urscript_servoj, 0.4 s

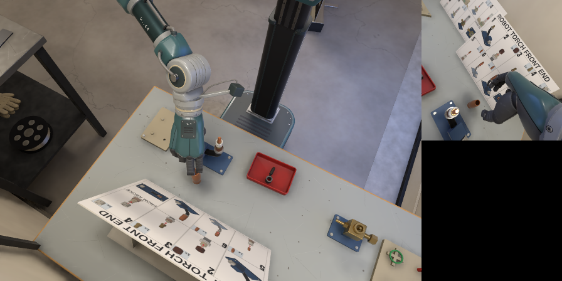R joints 98 30 -112 100 63 -47 56, 584 9 182, -1 -1 -100, 89 46 -1, 55, tips 15 12 124, 23 83 125, 6 83 125, -10 40 66, -21 39 59. Torso joints 792. Camera 801 180 863, -36 -21 -91, -50 86 -1
servoj([1.7168, 0.5288, -1.9489, 1.7374, 1.1008, -0.8206, 0.9800])
rq_move(108)
set_thumb([0.015, 0.012, 0.124])
set_index([0.023, 0.083, 0.125])
set_middle([0.006, 0.083, 0.125])
set_ring([-0.010, 0.040, 0.066])
set_little([-0.021, 0.039, 0.059])
set_torso([0.792])

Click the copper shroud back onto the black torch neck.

servoj([1.6302, 0.5454, -1.9359, 1.5352, 1.6774, -0.5976, -0.0566])
rq_move(101)
set_thumb([0.015, 0.010, 0.124])
set_torso([0.791])
